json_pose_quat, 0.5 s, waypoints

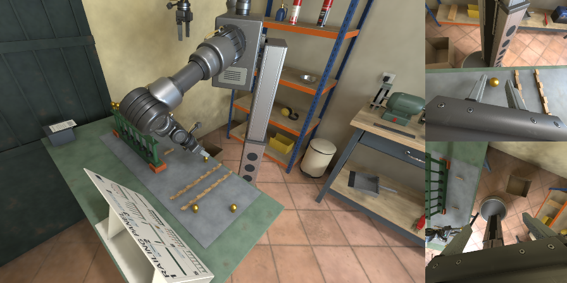R 361 -138 506, 0 0 -100, 0 -100 0, 110. L 129 279 75, -48 -45 -75, -68 73 0, 41. Base. Camera -37 1026 710, 14 -79 -60, -98 -21 6
{"right": {"position": [0.361, -0.138, 0.506], "rotation": [0.000, -1.000, 0.000, 0.000], "gripper": 0.110}, "left": {"position": [0.129, 0.279, 0.075], "rotation": [0.327, 0.342, -0.871, 0.130], "gripper": 0.041}, "base": [0.000, 0.000, 0.000]}

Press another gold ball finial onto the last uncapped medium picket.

{"right": {"position": [0.361, -0.139, 0.506]}, "left": {"position": [0.122, 0.272, 0.033]}}
